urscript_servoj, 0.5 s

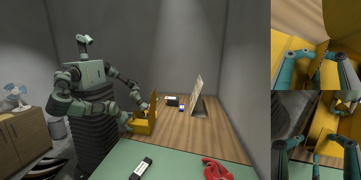R joints 75 46 -110 117 68 -36 89, 433 -84 70, 20 58 -79, 98 -4 21, 74, tips 0 -44 146, 41 22 146, -38 22 146. L joints 41 34 -73 110 40 -92 -109, 526 143 17, 62 -1 -78, 67 -50 54, 1, tips 0 8 132, 12 -3 130, -5 -1 132. Torso joints 407. Base. Camera 836 -792 561, -41 87 -28, 91 41 -7
servoj([1.3053, 0.8109, -1.9112, 2.0360, 1.1858, -0.6225, 1.5525]) # right
rq_move(123) # right
set_thumb([0.000, -0.044, 0.146]) # right
set_index([0.041, 0.022, 0.146]) # right
set_middle([-0.038, 0.022, 0.146]) # right
servoj([0.7239, 0.5949, -1.2770, 1.9148, 0.6977, -1.6106, -1.9067]) # left
rq_move(254) # left
set_thumb([0.000, 0.008, 0.132]) # left
set_index([0.012, -0.003, 0.130]) # left
set_middle([-0.005, -0.001, 0.132]) # left
set_torso([0.407])
set_base([0.000, 0.000, 0.0000])

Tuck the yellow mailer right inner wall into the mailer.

servoj([1.3640, 0.6916, -1.9573, 1.9741, 1.2031, -0.7616, 1.6597]) # right
rq_move(156) # right
set_thumb([0.000, -0.040, 0.146]) # right
set_index([0.034, 0.021, 0.146]) # right
set_middle([-0.034, 0.020, 0.146]) # right
servoj([0.7175, 0.5882, -1.2884, 1.8866, 0.6905, -1.5831, -1.9197]) # left
rq_move(242) # left
set_thumb([0.000, -0.008, 0.119]) # left
set_index([-0.011, 0.006, 0.114]) # left
set_middle([0.014, 0.008, 0.113]) # left
set_torso([0.406])
set_base([0.000, 0.000, 0.0002])
